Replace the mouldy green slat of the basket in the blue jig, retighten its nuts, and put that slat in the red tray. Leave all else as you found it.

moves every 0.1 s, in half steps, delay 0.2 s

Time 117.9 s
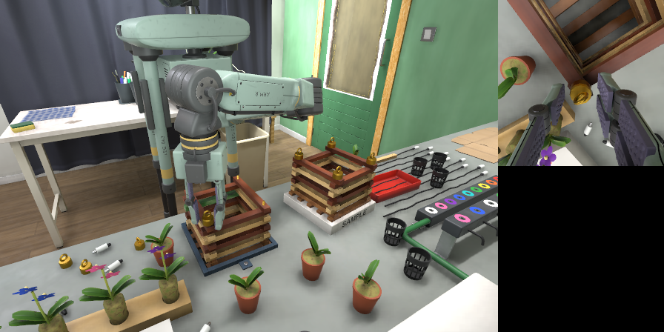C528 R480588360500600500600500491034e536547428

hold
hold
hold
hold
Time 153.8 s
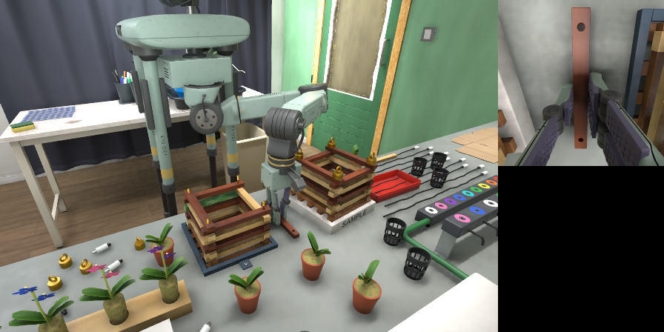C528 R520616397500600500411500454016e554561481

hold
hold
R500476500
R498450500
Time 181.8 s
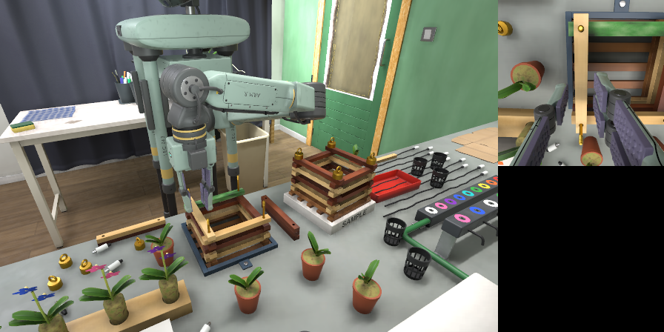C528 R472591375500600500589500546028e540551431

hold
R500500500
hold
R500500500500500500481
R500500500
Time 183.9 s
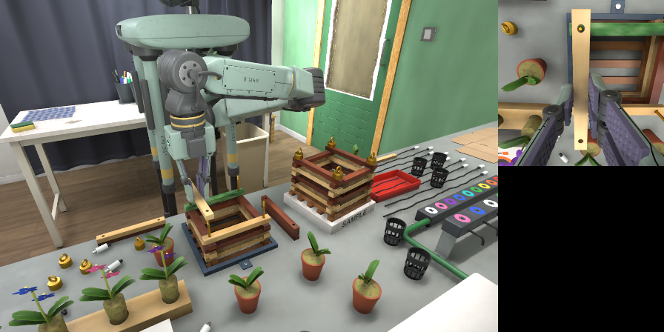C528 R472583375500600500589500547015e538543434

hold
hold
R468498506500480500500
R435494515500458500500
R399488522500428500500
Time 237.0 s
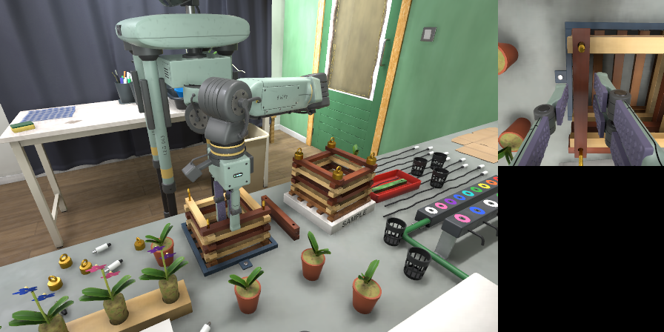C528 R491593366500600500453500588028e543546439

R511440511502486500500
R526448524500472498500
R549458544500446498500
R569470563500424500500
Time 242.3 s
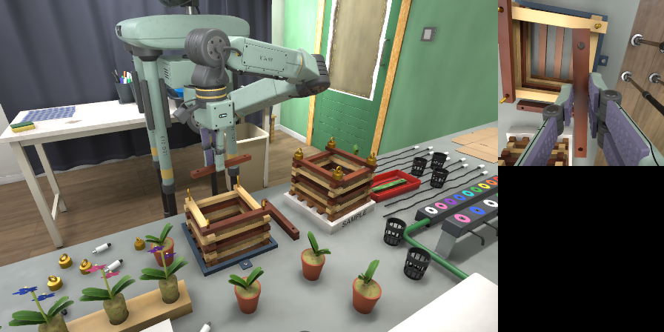C528 R482576395501600500441501581015e545539453

R498514500
hold
hold
hold
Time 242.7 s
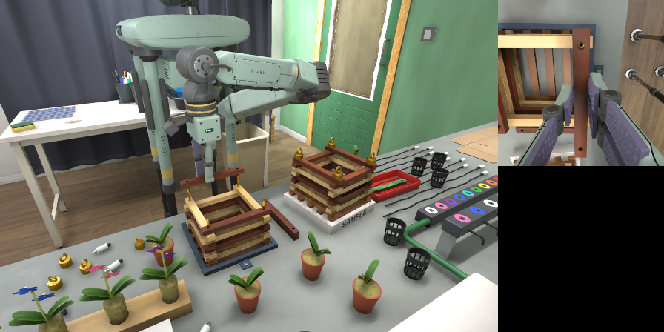C528 R476583395500600500453500588015e545542449

R502502500
R502506500
R500510500
R500510500
R500510500
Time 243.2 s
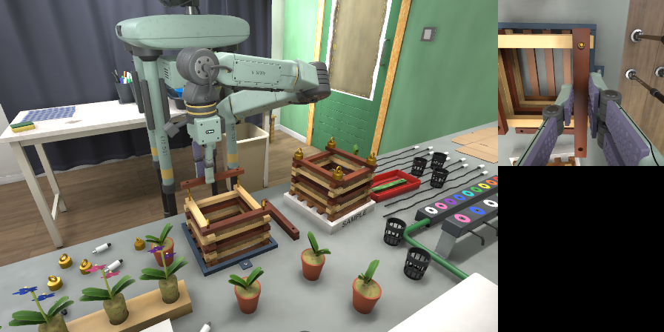C528 R476584395500600500453500588015e545542450

R500510500
R500512500
R500510500
R500510500
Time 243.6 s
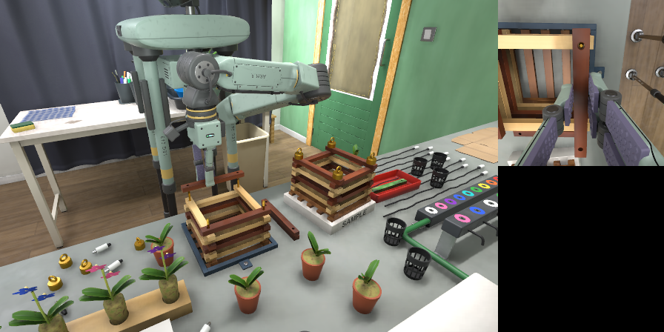C528 R476586395500600500453500588015e546543449

R500510500
R500512500
R500512500
R500510500
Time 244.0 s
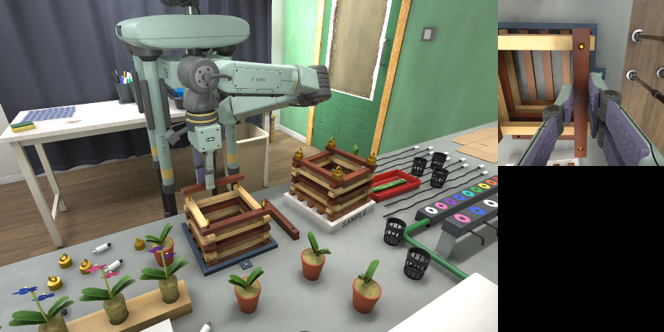C528 R476588395500600500453500588015e546544449

R500510500
R500510500
R500510500
R500510500
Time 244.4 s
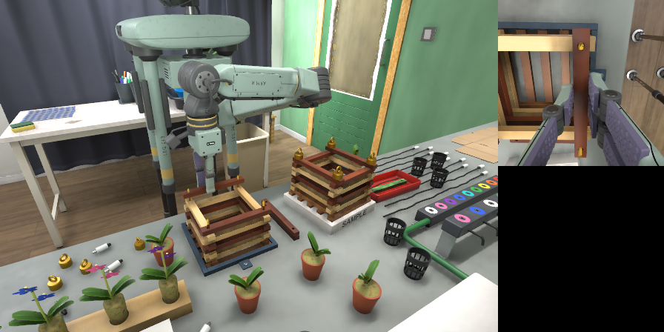C528 R476591395500600500453500588015e546545449

R500512500
R500510500500500500513
hold
hold
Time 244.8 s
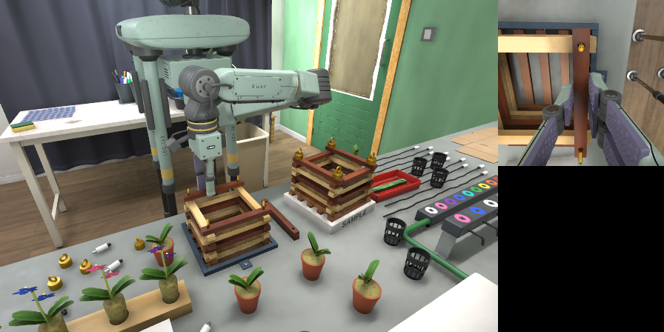C528 R476593395500600500453500588015e547546449

hold
hold
hold
hold
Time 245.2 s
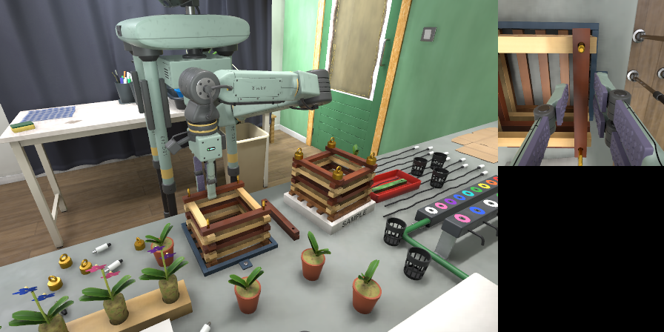C528 R476594395500600500453500588028e547546449

hold
R500456500
R504416500500498500500
R516404501500488500500
R536426499502472500500
R572450499502446500500
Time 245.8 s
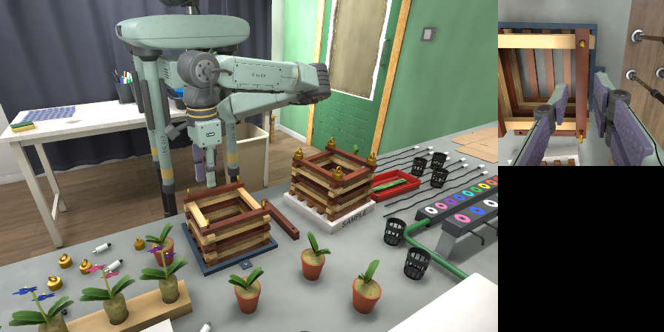C528 R476583395500600499452500588028e546543450

R600472496500424500500
R618494497500410500500e514492583
R622512497500402500500
R616536497500402498500
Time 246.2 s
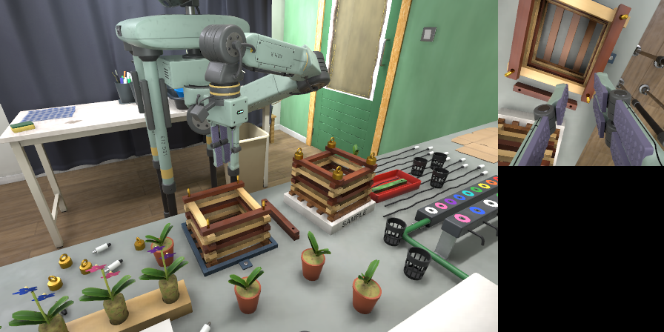C528 R492574395500600500421500561028e546537460

R608556498500402498500
R586582499500406498500
R562600499500412500500
R534600499500434498500
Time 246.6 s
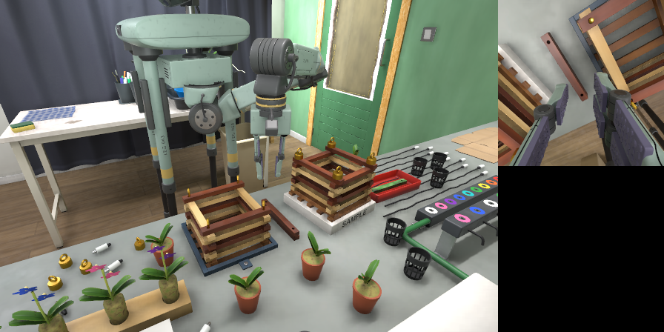C528 R515582394500600500400500496028e548536475

R516588499500456498500
R502558500500480498500
R500532500
hold
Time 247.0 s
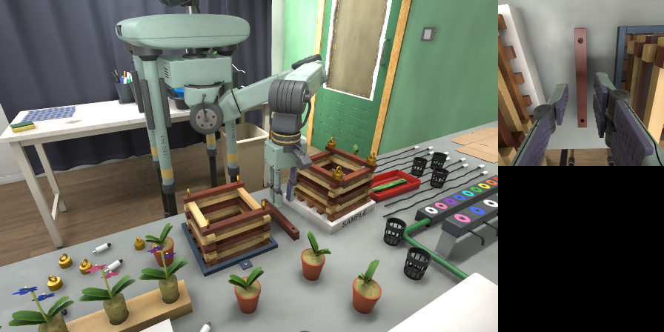C528 R522599394500600500410500457028e549540480

hold
R498500500
hold
R500504500
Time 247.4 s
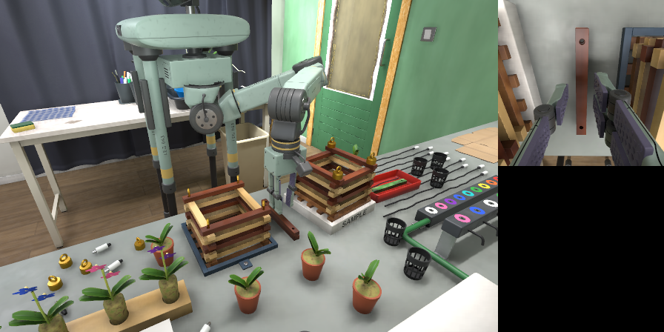C528 R522603394500600500411501454028e550541480

R500526500
R498548500
R498550498
R500538500
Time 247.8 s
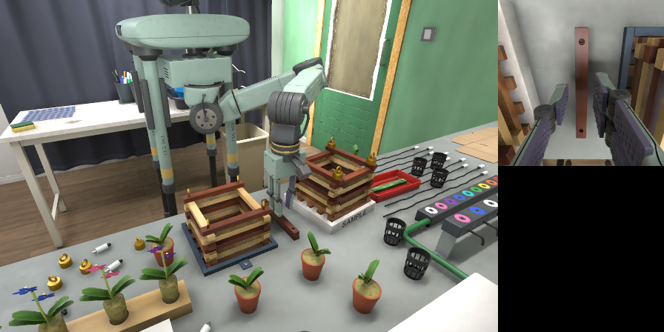C528 R521607394500600500411500454028e550542480

R500520500
hold
hold
R502500500500500500481
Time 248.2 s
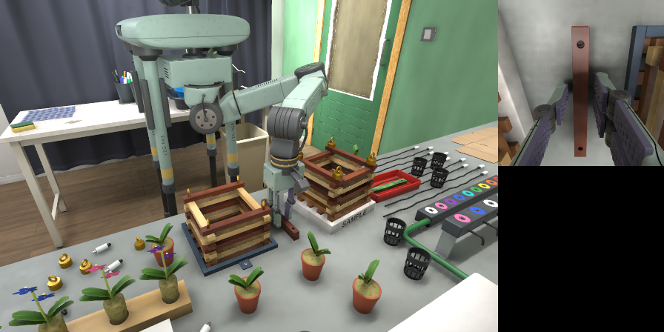C528 R521614394500600500411500454028e551545479

hold
R500500500
hold
hold
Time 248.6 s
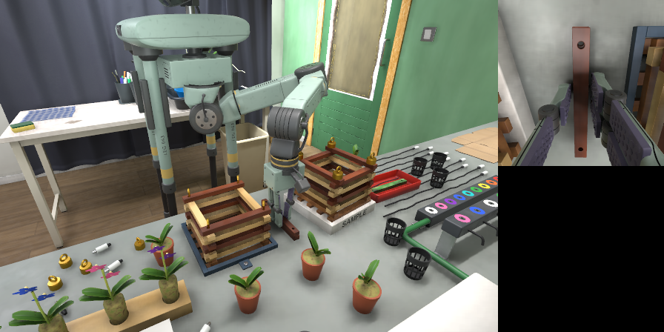C528 R521614394500600500411500454018e551545479

hold
R500500500500500500493
hold
hold
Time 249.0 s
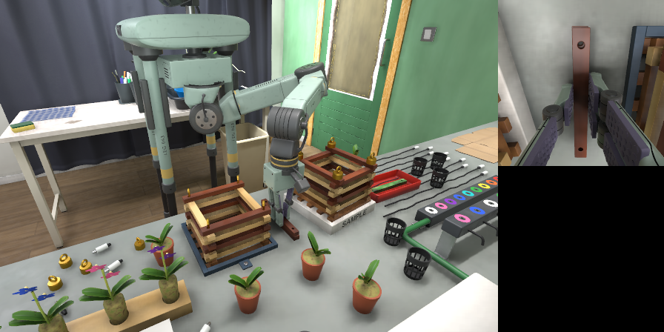C528 R521614394500600500411500454015e551545479

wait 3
R500484500
R500466500
R498432498
R494406496e490472501
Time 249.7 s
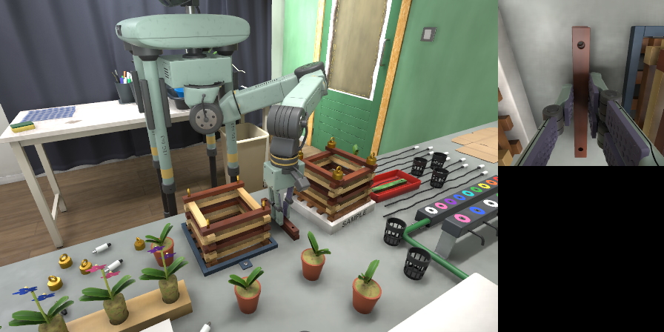C528 R521612394500600500411501454015e551545479

R483386493e495486486
R473386488500500502500e494484474
R454392477e485464459
R438402471
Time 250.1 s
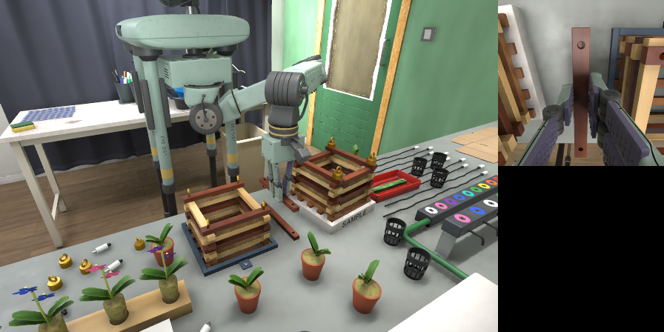C528 R519592393500600500411500454015e549540479

R417430460e478466425
R402454453e481486407
R394482448500498500500e474490402
R390498448e472500398
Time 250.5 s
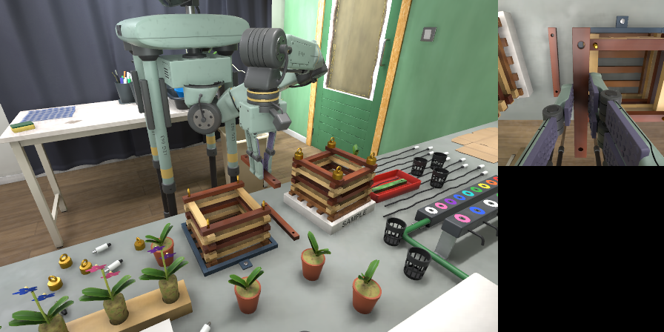C528 R505575386500600500411500454015e545532468

R392514450e470514396
R400524453e469514406
R421536462
R446542476
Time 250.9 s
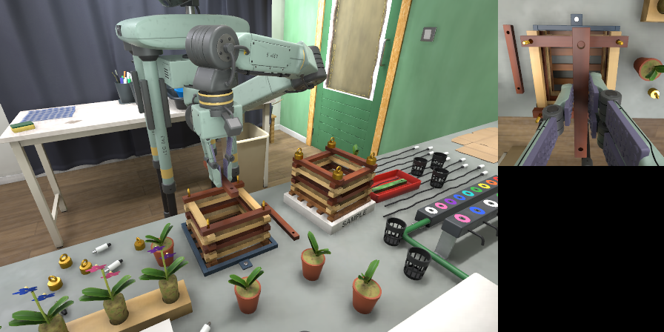C528 R484575376500600500412501453015e540532447

R475538490
R492526497
R500512500
hold
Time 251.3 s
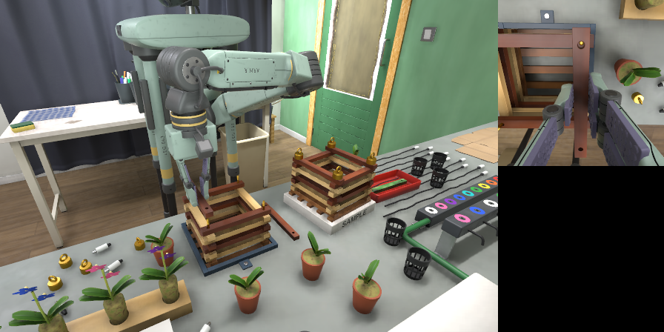C528 R474582372500600500412500453015e536534436

hold
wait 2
R500504500
R500510500
R500512500
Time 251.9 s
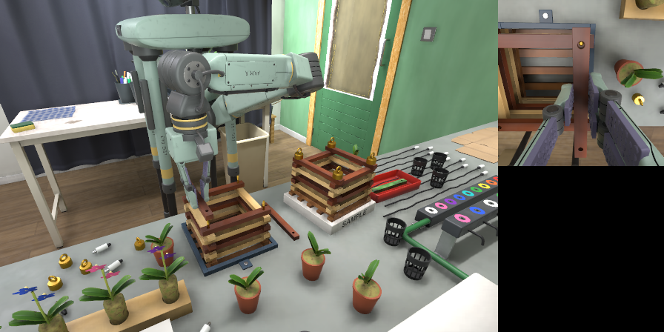C528 R474583372500600500412500453015e536535436

R500512500
R500510500
R500512500
R500512500
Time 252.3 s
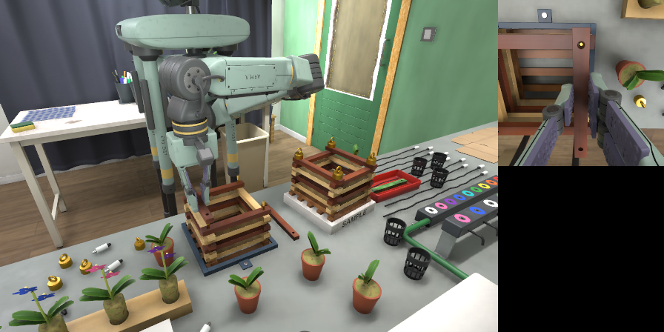C528 R474586372500600500412500453015e536535436

R500512500
R500510500
R500512500
R500512500
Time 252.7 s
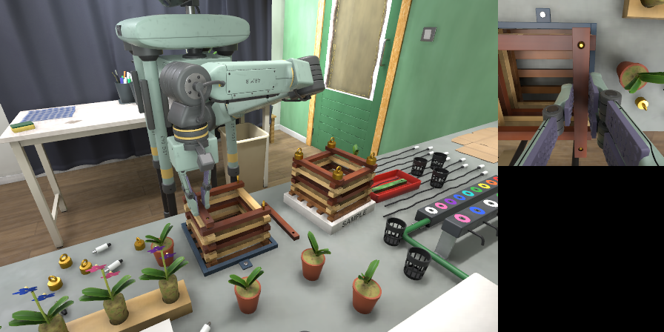C528 R474588372500600500412500453015e537536436

R500512500500500500513
hold
hold
hold
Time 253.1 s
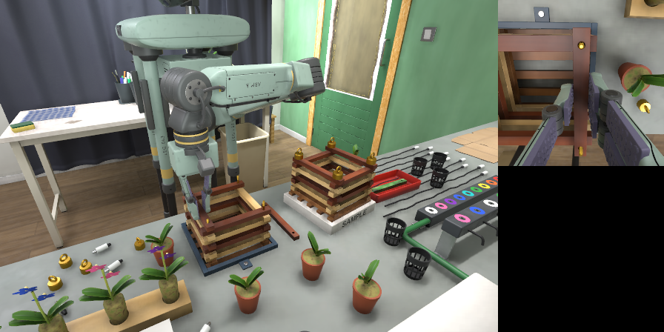C528 R474591372500600500412500453018e537537436

hold
hold
R500468500
R502438500
R517430507
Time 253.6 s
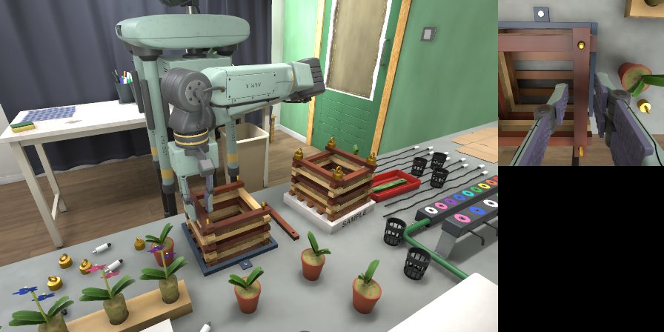C528 R474591372500600500412500453028e537537436

R535446517
R567460531
R589470541
R604482548
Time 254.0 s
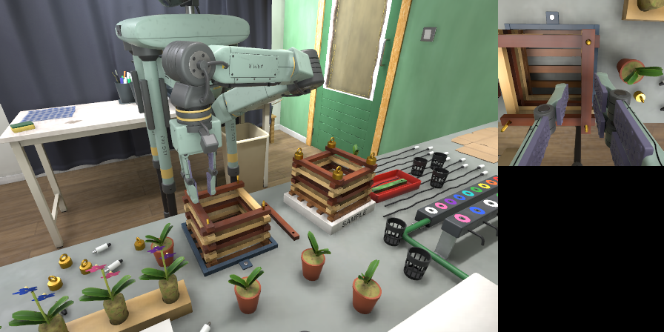C528 R477579373500600500412500453028e537533440

R606494550e540530581
R604508548
R602524546
R594550545
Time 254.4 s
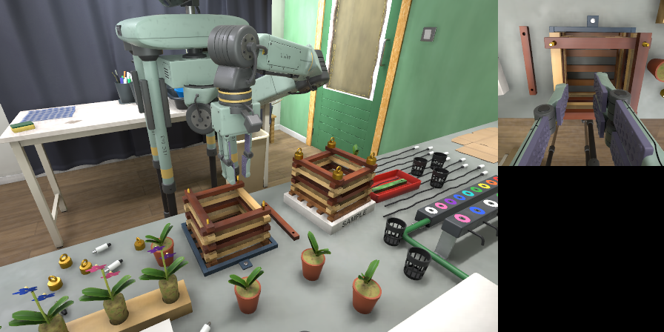C528 R497574383500600499412499453028e545536456

R577572536e519534571
R556592526e511522559
R537600517502502498500e509526541
R519594511
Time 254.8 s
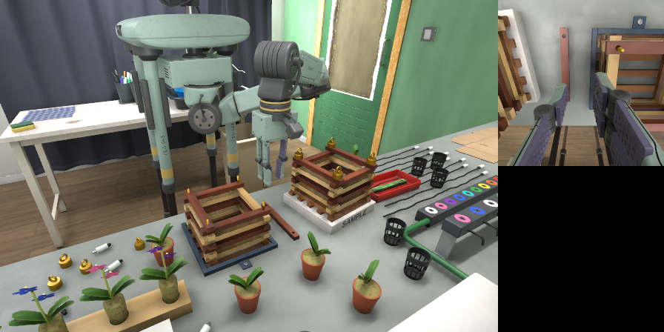C528 R516583391499600500412499453028e551545472

R508582505
R502556502
R500530500
hold
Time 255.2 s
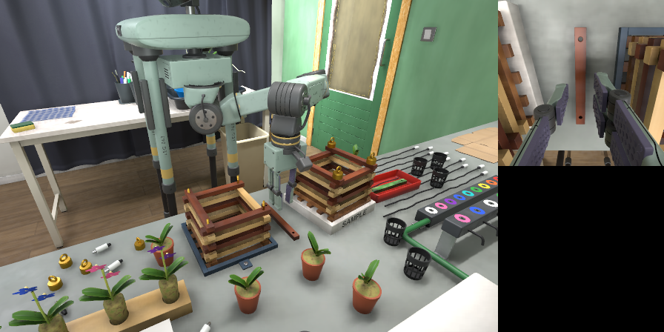C528 R521603394500600501411500454028e553551478

R500502500
R500500500
hold
R500504500
R502526498
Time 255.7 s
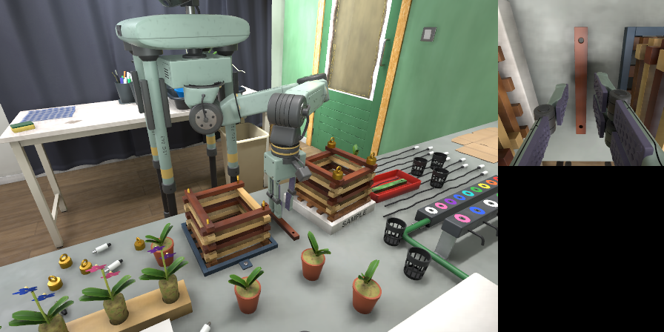C528 R521606394500600500411500454028e553553478

R502548498
R502550498
R500538498
R500520500498498500500
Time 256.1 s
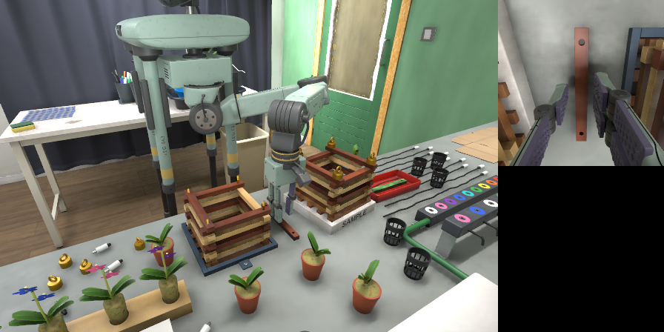C528 R522610394500600501411501454028e554555478

hold
hold
R500498500500500500481
hold
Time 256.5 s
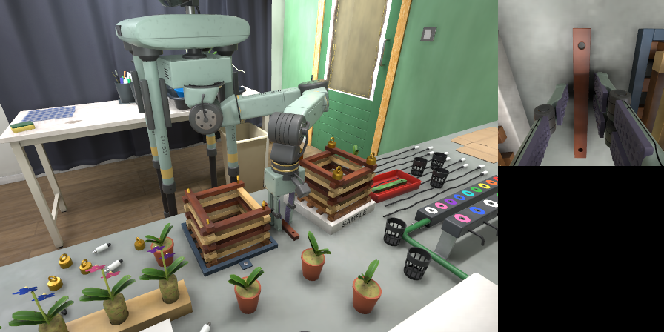C528 R522617394500600500412500453028e554557478

hold
hold
hold
hold
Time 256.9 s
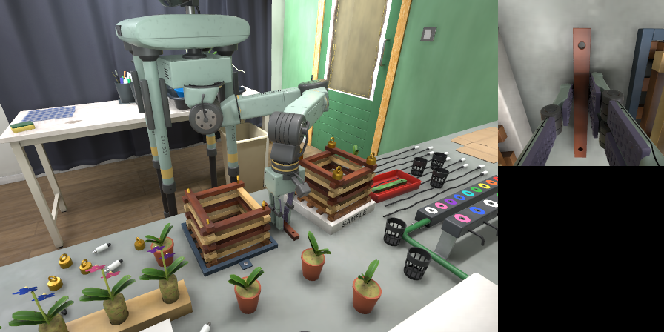C528 R522616394500600500412500453016e554557478

R500500500500500500493
hold
hold
hold
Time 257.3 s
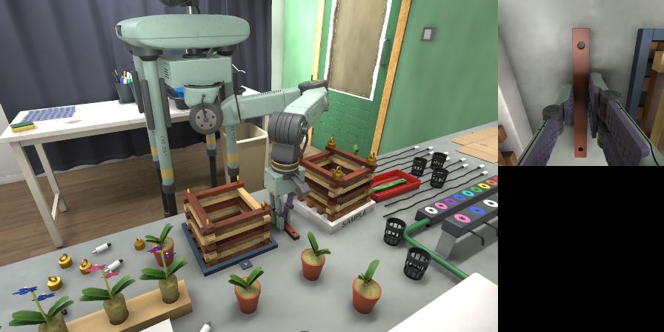C528 R522617394500600500412500453015e554557478

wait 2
R500486500
R500466500
R500432498
R496404498
R490386497
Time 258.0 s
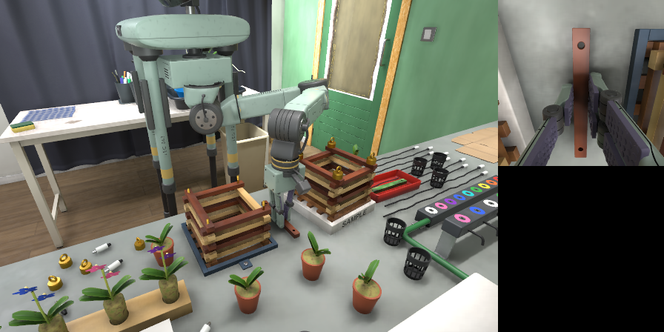C528 R522614394500600500412500453015e554556478

R481384493e487450483
R469394488
R455410483
R438438479
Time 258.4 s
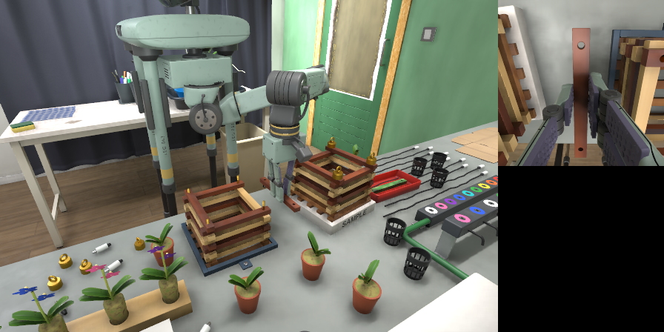C528 R520592393500600499412500453015e551546477

R430468475
R438502479
R457522483
R479526492
